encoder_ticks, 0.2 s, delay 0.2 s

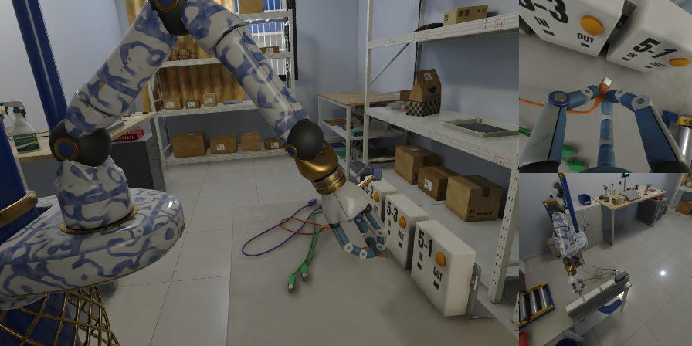R joints 5 40 -10 106 -131 -7 -136, 627 -137 873, 49 -13 -86, -23 -97 2, 7, tips 0 -19 146, 5 6 145, -5 6 143. Torso joints 539. Base. Camera 409 -656 1224, 2 95 -32, 100 -5 -8
2107,2503,1931,3251,553,1973,505,7,0,-19,146,5,6,145,-5,6,143,539,0,0,2048

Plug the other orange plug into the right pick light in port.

2452,2550,2280,3251,475,2070,288,7,0,3,135,-15,-9,127,12,-8,129,539,0,0,2048
